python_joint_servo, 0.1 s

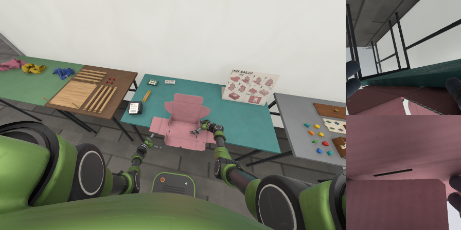R joints 8 13 51 73 -39 151, 579 -109 822, 8 79 -61, -99 13 5, 107, tips 0 -63 145, 12 62 146, -12 62 147. L joints 23 -6 47 128 -54 92, 440 163 772, 53 -75 -40, 85 44 30, 102, tips 0 60 145, 12 -59 147, -12 -59 146. Torso joints 757. Base. Camera 97 9 1748, 53 7 -85, 14 -99 0
right.servo_j([0.132, 0.234, 0.889, 1.282, -0.686, 2.630])
right.gripper.move(0.107)
right.move_thumb(0.000, -0.063, 0.145)
right.move_index(0.012, 0.062, 0.146)
right.move_middle(-0.012, 0.062, 0.147)
left.servo_j([0.403, -0.098, 0.820, 2.228, -0.941, 1.613])
left.gripper.move(0.102)
left.move_thumb(0.000, 0.060, 0.145)
left.move_index(0.012, -0.059, 0.147)
left.move_middle(-0.012, -0.059, 0.146)
torso.move(0.757)
base.move(0.000, 0.000, 0.000)

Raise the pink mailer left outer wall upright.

right.servo_j([0.123, 0.218, 0.878, 1.377, -0.653, 2.505])
right.gripper.move(0.093)
right.move_thumb(0.000, -0.062, 0.146)
right.move_index(0.012, 0.043, 0.149)
right.move_middle(-0.012, 0.061, 0.147)
left.servo_j([0.297, -0.097, 0.752, 2.550, -1.035, 1.363])
left.move_middle(-0.012, -0.060, 0.146)
torso.move(0.756)
